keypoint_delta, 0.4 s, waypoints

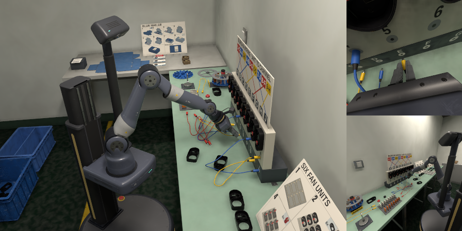R 269 905 1365, 66 75 3, 4 0 -100, 10. Base. Camera 956, -3 49 87, 100 6 0

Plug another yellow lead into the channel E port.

R501502500502499490501499511 B500500500
